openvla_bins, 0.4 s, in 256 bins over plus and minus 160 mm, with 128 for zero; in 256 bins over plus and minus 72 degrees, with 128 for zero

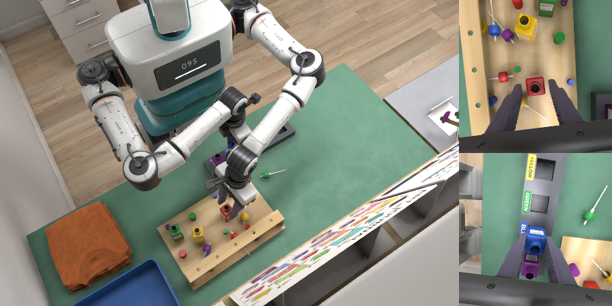R 17 -20 1249, 3 47 88, 53 74 -41, 33. L -5 166 1152, -14 57 81, -61 -69 38, 48. Base. Camera 1178, -3 -47 -88

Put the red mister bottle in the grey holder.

128 135 141 128 128 128 1 126 134 136 128 128 128 96 128 128 128
